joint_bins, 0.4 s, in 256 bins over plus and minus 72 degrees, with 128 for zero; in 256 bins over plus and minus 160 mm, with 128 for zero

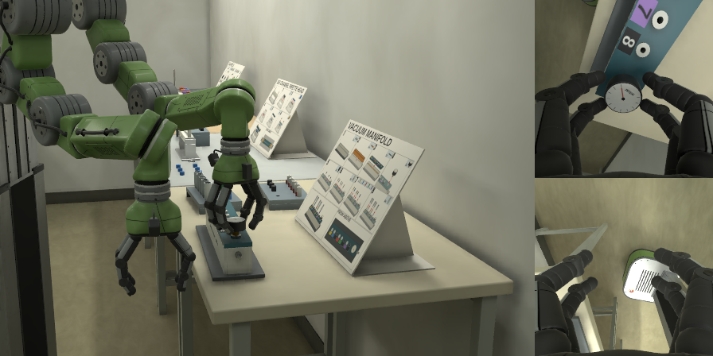R joints 43 -28 82 43 139 121 -99, 367 -462 934, 0 0 -100, -96 -27 0, 68, tips 18 -42 146, 18 42 146, -18 42 146, -18 -42 147. L joints -45 38 11 53 134 128 40, 476 -201 961, 0 0 -100, 76 65 0, 40, tips 18 28 146, 18 -28 146, -18 -28 147, -18 28 146. Torso joints 813. Base. Camera 634 -1548 1384, -7 97 -23, 100 7 0

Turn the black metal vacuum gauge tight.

128 128 128 128 128 128 128 138 128 128 128 128 128 128 128 128 128 128 128 128 128 130 122 133 127 130 206 81 128 128 128 128 128 128 128 128 128 128 128 128 128 128 128 128
